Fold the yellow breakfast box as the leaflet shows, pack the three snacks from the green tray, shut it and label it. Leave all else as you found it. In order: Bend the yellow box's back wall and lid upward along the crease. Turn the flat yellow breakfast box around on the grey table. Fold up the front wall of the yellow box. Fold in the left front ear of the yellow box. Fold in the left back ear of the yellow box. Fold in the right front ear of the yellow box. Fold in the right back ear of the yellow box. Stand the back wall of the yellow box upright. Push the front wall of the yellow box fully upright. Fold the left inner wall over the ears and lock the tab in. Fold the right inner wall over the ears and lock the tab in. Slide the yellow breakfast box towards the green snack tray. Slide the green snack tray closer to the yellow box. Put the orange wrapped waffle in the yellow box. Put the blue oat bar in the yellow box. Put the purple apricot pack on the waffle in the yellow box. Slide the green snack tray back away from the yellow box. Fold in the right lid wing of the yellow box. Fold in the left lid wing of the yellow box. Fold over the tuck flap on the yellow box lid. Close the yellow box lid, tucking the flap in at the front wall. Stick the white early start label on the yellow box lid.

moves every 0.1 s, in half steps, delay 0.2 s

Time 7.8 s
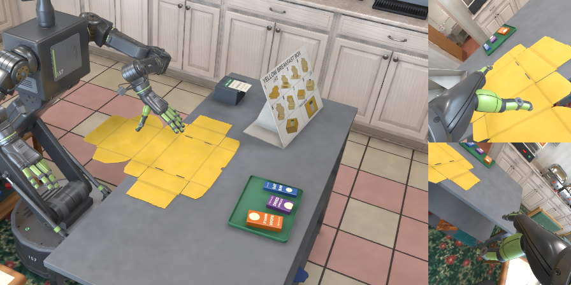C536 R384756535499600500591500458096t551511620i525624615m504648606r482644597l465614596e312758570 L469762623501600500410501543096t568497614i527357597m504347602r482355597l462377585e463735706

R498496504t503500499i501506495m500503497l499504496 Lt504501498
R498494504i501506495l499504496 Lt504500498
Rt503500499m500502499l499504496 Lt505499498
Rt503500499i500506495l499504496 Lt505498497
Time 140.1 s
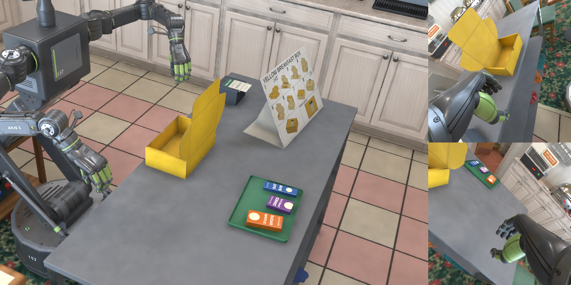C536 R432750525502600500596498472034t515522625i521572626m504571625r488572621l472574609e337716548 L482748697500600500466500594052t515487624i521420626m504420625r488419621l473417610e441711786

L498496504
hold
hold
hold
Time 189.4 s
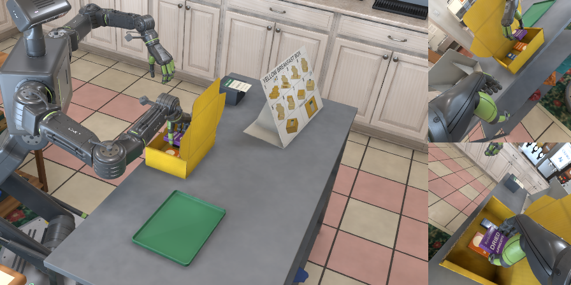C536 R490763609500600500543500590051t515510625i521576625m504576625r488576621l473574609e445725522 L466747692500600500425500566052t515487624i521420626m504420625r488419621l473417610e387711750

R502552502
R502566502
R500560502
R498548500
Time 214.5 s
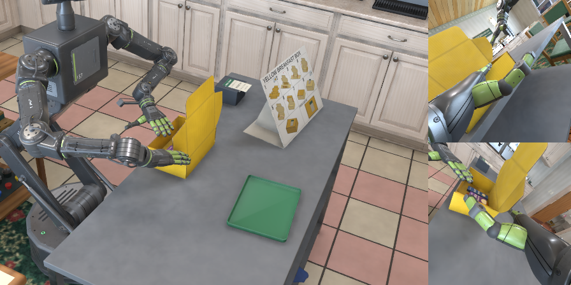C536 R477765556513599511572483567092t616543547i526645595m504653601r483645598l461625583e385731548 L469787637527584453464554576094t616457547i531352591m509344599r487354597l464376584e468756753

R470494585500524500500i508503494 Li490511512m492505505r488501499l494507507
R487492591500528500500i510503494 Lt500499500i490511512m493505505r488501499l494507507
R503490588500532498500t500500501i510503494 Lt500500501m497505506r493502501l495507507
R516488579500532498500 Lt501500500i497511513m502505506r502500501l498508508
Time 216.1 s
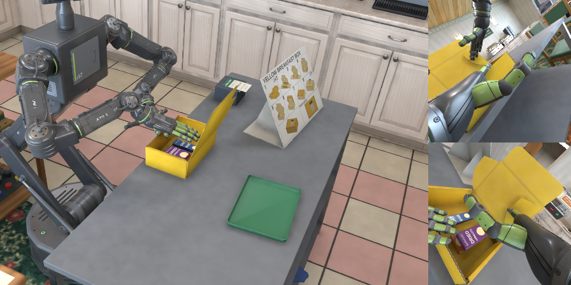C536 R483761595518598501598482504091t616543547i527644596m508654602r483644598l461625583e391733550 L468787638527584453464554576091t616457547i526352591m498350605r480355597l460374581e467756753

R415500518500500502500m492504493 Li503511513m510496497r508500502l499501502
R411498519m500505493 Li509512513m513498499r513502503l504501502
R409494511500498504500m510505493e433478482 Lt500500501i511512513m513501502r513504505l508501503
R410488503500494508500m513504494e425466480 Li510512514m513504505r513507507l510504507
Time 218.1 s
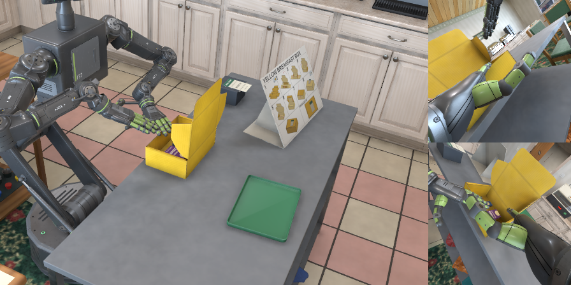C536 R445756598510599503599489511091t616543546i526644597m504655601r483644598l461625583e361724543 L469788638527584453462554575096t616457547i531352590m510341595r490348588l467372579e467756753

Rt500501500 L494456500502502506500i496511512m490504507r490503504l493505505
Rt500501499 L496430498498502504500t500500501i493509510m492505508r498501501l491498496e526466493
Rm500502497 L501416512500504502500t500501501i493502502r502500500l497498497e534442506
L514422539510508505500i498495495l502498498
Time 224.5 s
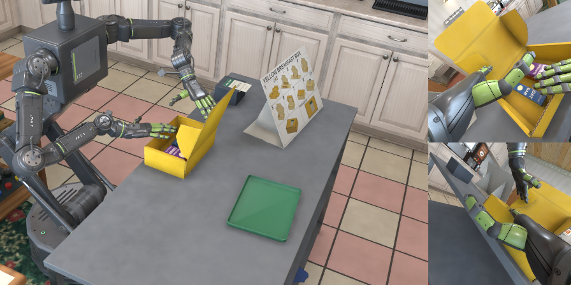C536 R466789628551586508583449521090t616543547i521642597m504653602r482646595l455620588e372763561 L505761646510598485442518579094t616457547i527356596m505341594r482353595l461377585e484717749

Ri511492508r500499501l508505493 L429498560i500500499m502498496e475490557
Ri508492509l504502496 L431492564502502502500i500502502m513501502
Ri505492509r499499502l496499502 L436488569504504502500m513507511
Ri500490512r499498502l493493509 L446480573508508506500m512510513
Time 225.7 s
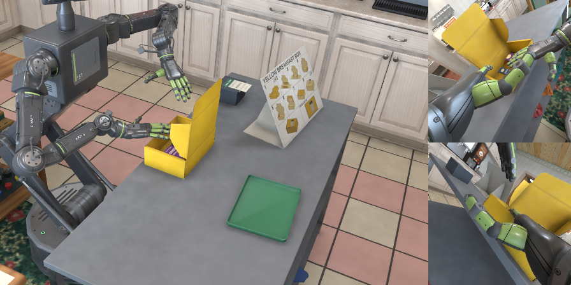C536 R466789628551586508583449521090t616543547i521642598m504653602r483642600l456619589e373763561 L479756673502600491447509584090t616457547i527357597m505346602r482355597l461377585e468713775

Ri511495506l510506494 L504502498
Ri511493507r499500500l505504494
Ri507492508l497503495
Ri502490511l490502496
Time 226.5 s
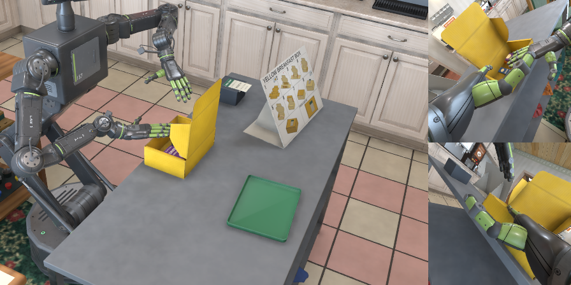C536 R466789628551585511583448518093t616543547i530648591m504653602r483645597l459629576e371764561 L479756673502600491447509584090t616457547i527357597m505346602r482355597l461377585e468713775

Ri497497504l501496506 L500434432500486498500t459538560l509519516
Ri502498503l509498505 L500422416500484498500t431536556m500527505r502519505e561450399
Ri507498503l513497506 L500420414500482498500t421523535m500508500l502504503e554446395
Ri510496504r500499501l513495508 L498420416500482496500i500502500l501503502e542444390
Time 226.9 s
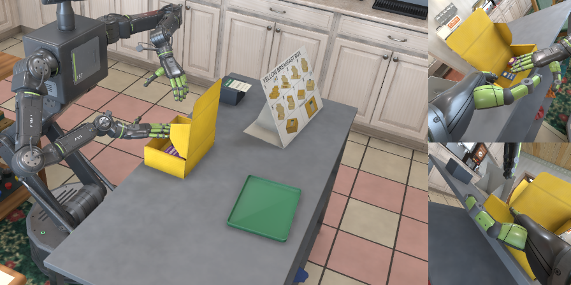C536 R466790629551586510583448520094t616543547i523649589m504653602r483645597l454625581e372764561 L479746664504600491441510580079t590490600i521397625m504396626r487396621l471397603e478707761

Ri510495506r499499502l511493508 L498420418500482496500t471502503e530442393
Ri507494507l506493508 L500418420498484496500t490501500e513438395
Ri503495507l497495506 L500420420498484498500t493500500
Ri497495507r500499500l494495505 L500422420498482498500t495500500
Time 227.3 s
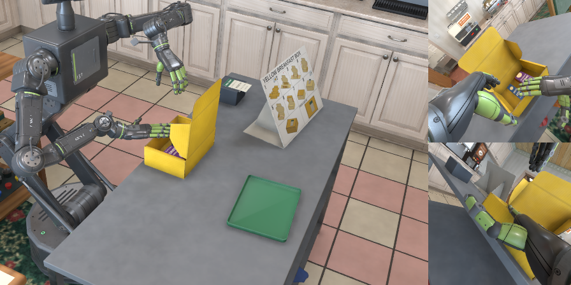C536 R466789627551586509584449520093t616543547i532649589m504653602r482645597l468623585e372763561 L479729646507599491431511572090t521506625i521401625m504401625r487400621l471400605e485694738

Ri493496506r500503495l493498502 L504424418498482496500
Ri490495506r500504494l491500498 L516432415498486496500
Ri490493508r501502497l491500497 L531444411500488498500
Ri493491510r501498503l492499499 L551462413500490498500e480480421
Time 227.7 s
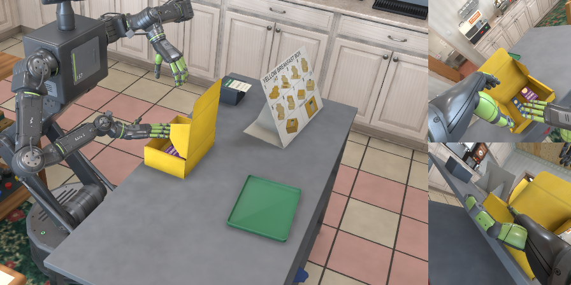C536 R466789628550586509584449520093t616543547i527648591m504653602r482647595l461623586e372763561 L479712629510599491423513563090t515506625i521401625m504401625r487400621l472401605e483683717

Ri498489513r500497504l498498502 L567480413e482492431
Ri504489513r500496506l505498505 L576494418e485506437
Ri509488513r500495507l512499504 L578506426e487516439
Ri510488513r500494507l513498504 L565526441e492524454
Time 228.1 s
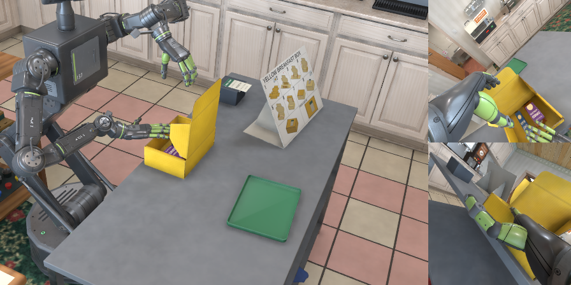C536 R466790628550586509584449520093t616543547i522647592m504653602r482646595l454624582e372763562 L490705610511599493420513558090t515506625i521401625m504401625r487400621l472401605e479681700

Ri510488512l512495506 L546544460
Ri508490510r498499500l507494506 L523560481
Ri504490510r497502496l499495506 L500560502
Ri500491510r497504494l493496504 L465538524
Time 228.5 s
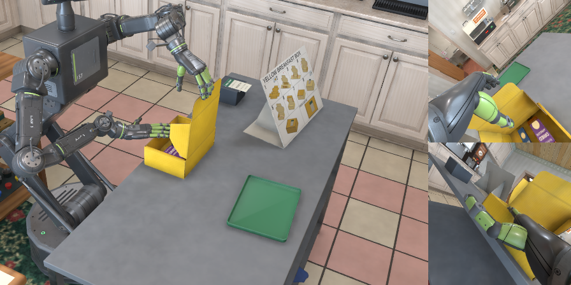C536 R466789628551586509584449519091t616543547i531645595m504653602r483642601l468622586e372763561 L502712599511599493420513558090t515506625i521401625m504401625r487400621l472401605e478686692

Ri495493509r499504495l492499501 L436510537
Ri491494507r501501499l492500499 L424498542e504482530
Ri490492509r502499502l491501497 L422504542e503482526
Ri492489512l491500498 L424514542e503490520
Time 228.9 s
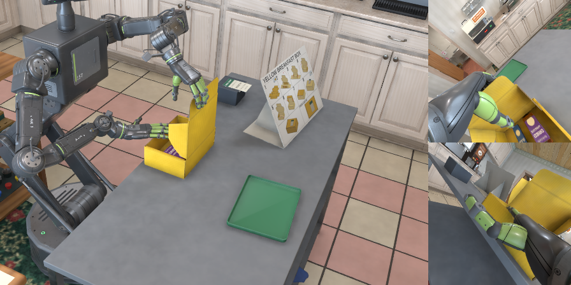C536 R466789628551586509584449519092t616543547i528646594m504653602r480646595l462622587e372764561 L493718603512599492420514558090t515506625i521401625m504401625r487400621l472401605e481687698

Ri497488512l495499500 L426522538e503496512
Ri502488513l502499502 L428530538e504502508
R494520492i507488513r501499502l510498504 L430538536e502504502
R485486483501500512500i510489511l513496506 L432546535i500503501e500508494
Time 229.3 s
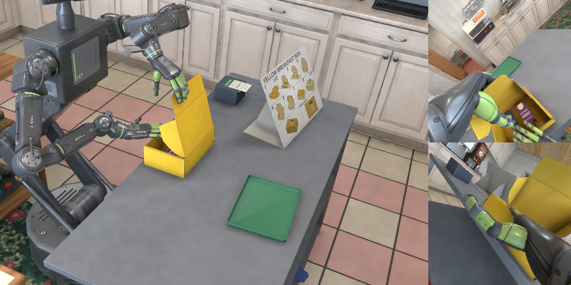C536 R466790628550586510583449520092t616543547i522645594m504653602r482645597l453624583e372763562 L477722612512599491420515558091t515506625i521399625m504401625r487400621l472401605e481685701

R469454472501498514500i510489511l513495506 L442546531e500508492
R442448457499496514500i505491508l506498502 L465528518i500503501
R421460448497490514500i498502498r500500499l498502498 Li500503501
R415472442499476514500i494507493l494503497 Li500503501
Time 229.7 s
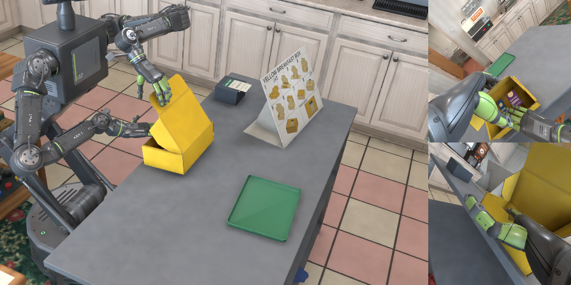C536 R462784624545589510586454520087t616543547i534635605m504653602r483644599l468620589e368754554 L464731618512599491420515558091t515506625i521399625m504400625r487400621l472401605e482687701

R427476442503470512500i494508492l494503497 Li500504501
R458484464i496506495
R487492489502494502500
hold
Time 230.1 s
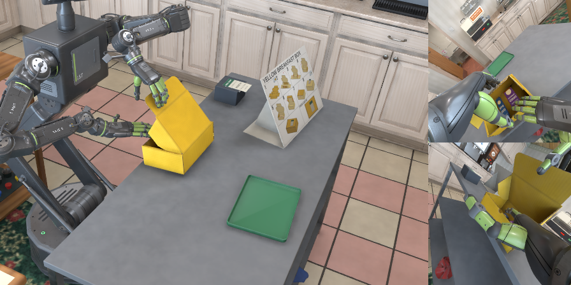C536 R445778611535592516586461533090t616543547i528642598m504653602r483644598l462623585e351732546 L463731618512599492420514558090t515506625i521401626m504400625r487400621l472401605e482687701

hold
Ri500501499
Ri500501498 Li500502500
R498496504
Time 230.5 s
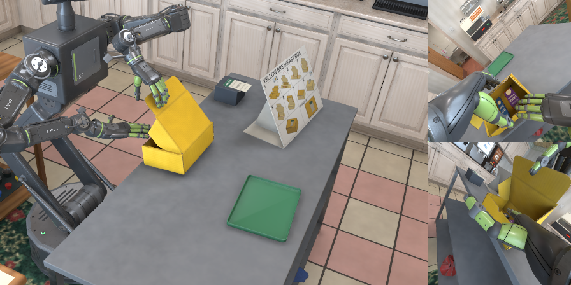C536 R445778611535592517586461534091t616543547i527644597m504653602r483644598l462623585e351732546 L463731618511599492420514558090t515506625i521401626m504400625r487400621l472401605e482687701

R496496504i500502498
R496496504i500503495
Ri500503496 Li500501500
Ri500499501
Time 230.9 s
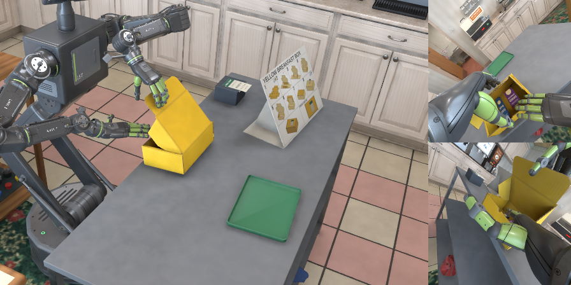C536 R444778611535592517586461534091t616543547i527645595m504653602r483644598l462623585e351731546 L463731618511599492420514558090t515506625i521402625m504400625r487400621l472401605e482687701

Ri500498503
hold
R496496498t498491514i498488513m500478516r503477518l504492509
R478484469500498502500t486472540i494462528m500459523r504468522l510481517 Li500500501
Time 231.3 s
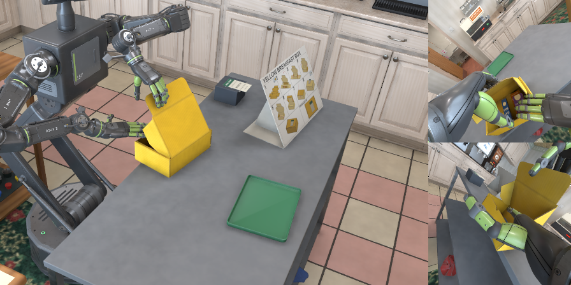C536 R444778611535592517586461534091t616543547i527644596m504653602r483644598l462623585e351731546 L463731618511599492420514558090t515506625i521401625m504400625r487400621l472401605e482687701

R463472438t462459559m500463519l509483515
R468468430498498504500t433459557m499478508r502485507
R481470437496496506500t414472537m500489502r501491504
R493474442496494508500t436487515m500493500r501494502l501499501 L496504504
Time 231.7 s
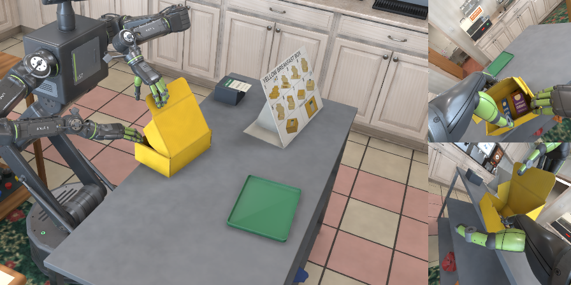C536 R439773601533593517586463535094t580501608i521606624m504613625r487613619l471606601e340719546 L463731618511599492420514558091t515506625i521400626m504400625r487400621l472401605e482687701

R515476441491490514500 L481522513i500502500
R537474440489484519500m500499500 L465540520
R549472440487480523500t497500500 L459554524
R553472439485478525500 L461560522i501501500
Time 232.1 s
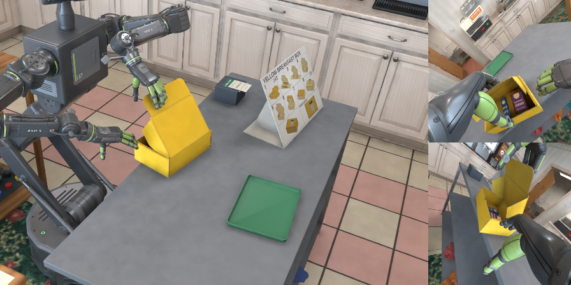C536 R441768587523596514586473543096t517488623i521604625m504606625r488607621l471605602e341717546 L459735620511599492420514558090t515506625i521401626m504400625r487400621l472401605e482689699

R555472439485478525500 L463566520
R555474439485478525500 L467568520m501501501
R559476439485480527500 L471570519i500501500e493530472
R565478441485480525500e620492504 L475570515m501501500
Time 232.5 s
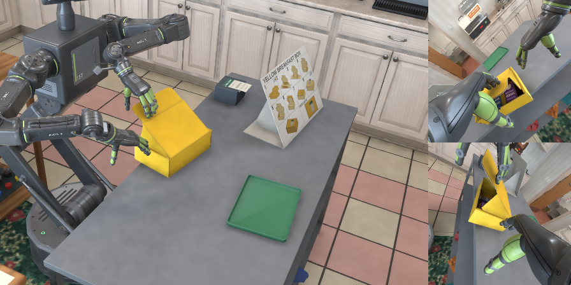C536 R453762573503600506581494558096t515488623i521604625m504606625r488607621l472605602e360721543 L451749624512599491420514558090t515506625i521401625m504400625r487400621l472401605e482695695

R575486450487482521500 L484548509
R586496460489488517500 Li500499500
R595508477491494512500 Lm500502500
R597518489496498504500
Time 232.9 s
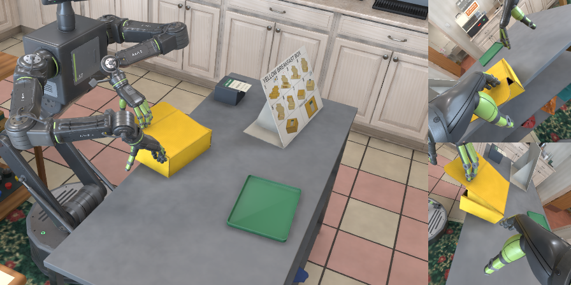C536 R468759562487599498572511568096t515488623i521604625m504606625r488607621l472605602e387719546 L448760625511599492420514558090t515506625i521402625m505400625r487400621l472401605e482700691

R596524497
R596524499 Lm499502500
R566518501
R526508501 L500500504500498500500
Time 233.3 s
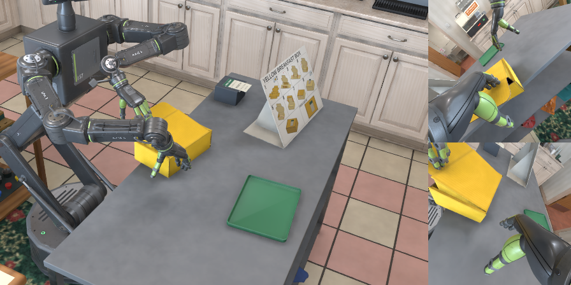C536 R489764560485599497571513569096t515488623i521604625m504606625r488607621l472605602e410719558 L448759625511599492420514558090t515506625i521401625m504401625r487400621l472401605e481700691

hold
R496500500498500500500
L498498502
hold
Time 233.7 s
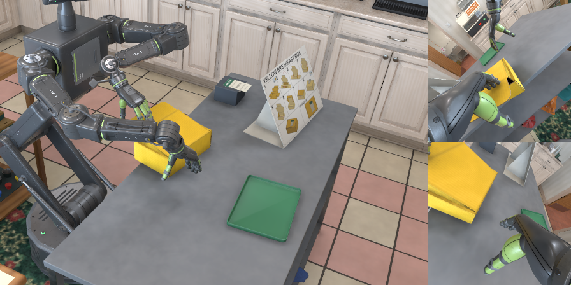C536 R492765560485599496571514569096t515488623i521604625m504606625r488607621l472605602e413719561 L448760625512599492420514558090t515506625i521401625m503401625r487400621l472401605e481700690

Lm500501501
hold
hold
L498498506
Lm501500500
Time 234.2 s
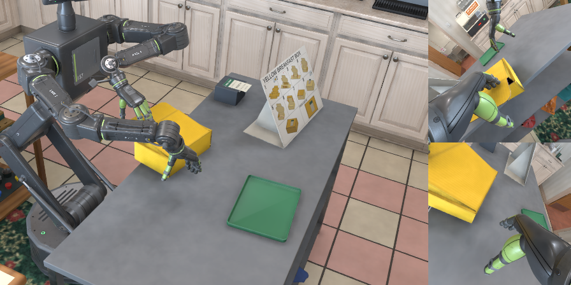C536 R493765560485599495571514569096t515488623i521604625m504606625r488607621l472605602e414719561 L448759625511599492420514558090t515506625i521401625m504402626r487400621l472401605e481700690

L498498506
hold
hold
R496494532498516504500e487494489 L493504510500504500500m500500499
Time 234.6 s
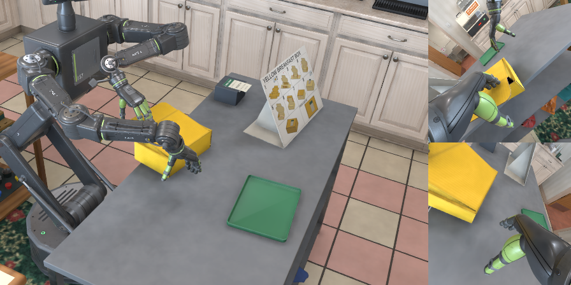C536 R493765560485599495571514569096t515488623i521604625m504606625r488607621l472605602e414719561 L448759626511599492420514558090t515506625i521401625m504401626r487400621l472401605e481700691

R497490562496530506500 L489510517500508500500
R496488576496536508500 L489514521500510500500
R496488576496538508500 L489514521500508500500
R496488576495538510500 L489512519500508500500m499502501
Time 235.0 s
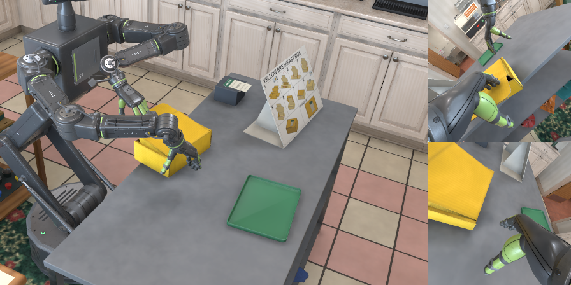C536 R492764570480598496581519555096t515488623i521604625m504606625r488607621l472605602e410718558 L446761628511599491422514562091t515506625i521400625m505400625r487400621l472401605e482701692

R496490574495538510500 L489512519500508502500
R498490576496538508500 L489512517500508502500
R496494574496536508500e519484513 L487514519500508500500m500502500
R495514566498528508500e521492515 L489514519500508500500m500502500
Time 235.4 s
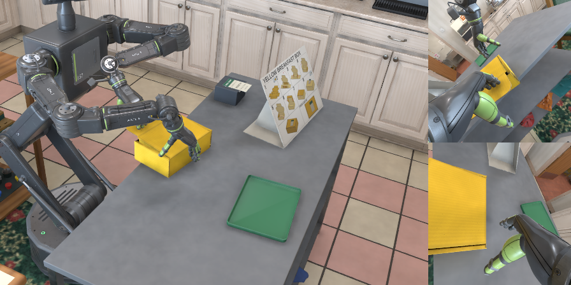C536 R491762585473596499592526530096t515488623i521604625m504606625r488607621l472605602e411716558 L444764632510599490426514566091t515506625i521401625m504400625r487400621l472401605e483702694

R493536554500518506500 L489512519502508500500
R494548540500510502500 L489510517504506500500
R493546524 L487512515506506502500
R493528512 L489522511
